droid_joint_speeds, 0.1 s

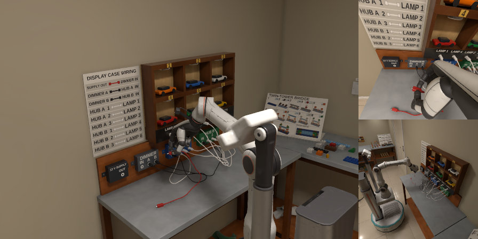R joints 19 -7 91 -1 77 -14, 577 -49 224, 3 43 -90, 93 -35 -13, 0, tips 25 51 154, 26 80 157, 9 64 89, -14 61 79, -31 60 72. Torso joints 290. Base. Camera -484 790 835, 73 -61 -31, -65 -76 -4

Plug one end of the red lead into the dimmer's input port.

[-0.47, 0.08, -0.02, -0.95, -0.09, 1.28, 1.00, 0.005, 0.015, -0.010, 0.005, -0.015, -0.010, 0.000, 0.000, 0.000, 0.000, 0.000, 0.000, 0.000, 0.000, 0.000, 0.000, 0.000, 0.000, 0.00]
